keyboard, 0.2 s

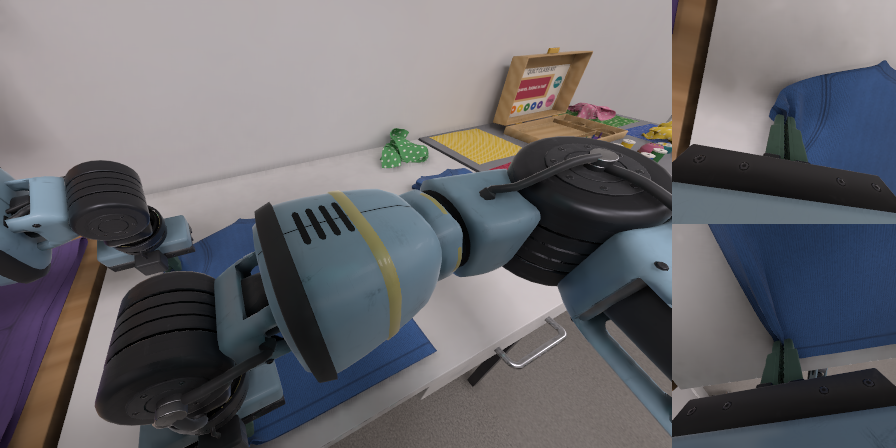R -112 379 78, -3 100 -2, 90 3 43, 3. L -304 365 315, -19 93 33, 91 4 42, 3. Base. Head 0 40. Camera 1175, 0 64 77, 100 0 0

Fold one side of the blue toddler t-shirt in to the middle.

R> d1 r5 k1 j2 x3 L> d6 r17 w3 k1 j2 x2
